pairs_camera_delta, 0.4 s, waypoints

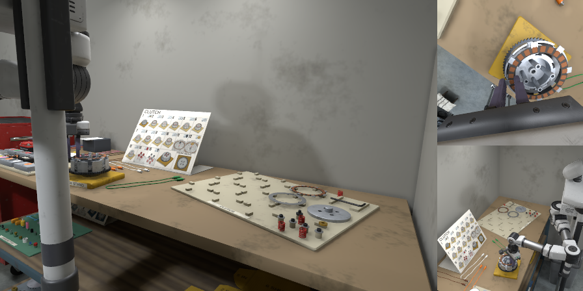R -527 33 1000, -3 99 14, 91 -3 40, 18. Base. Camera 299, 4 -99 -14

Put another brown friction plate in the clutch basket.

position x=+0 y=+4 z=+0 rotation rx=-0.2 ry=+0.1 rz=-0.5 grip=+15 | base forward=+0 left=+0 turn_left=+0.0
